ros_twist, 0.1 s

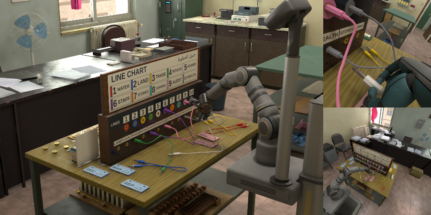R 578 -232 86, 42 1 -91, 2 -100 -1, 2, tips 18 29 89, 15 49 91, 5 37 53. Base. Camera -658 1678 942, 59 -74 -32, -79 -62 -1

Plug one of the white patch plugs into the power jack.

twist: {linear: {x: 0.161, y: 0.004, z: -0.039}, angular: {x: -0.01, y: 0.02, z: 0.03}}
gripper: {position: 0.000}
thumb: {thumb_x: 0.000, thumb_y: 0.000, thumb_z: 0.000}
index: {index_x: 0.000, index_y: 0.000, index_z: 0.000}
middle: {middle_x: 0.000, middle_y: 0.000, middle_z: 0.000}
cmd_vel: {linear: {x: 0.000, y: 0.000}, angular: {z: 0.00}}
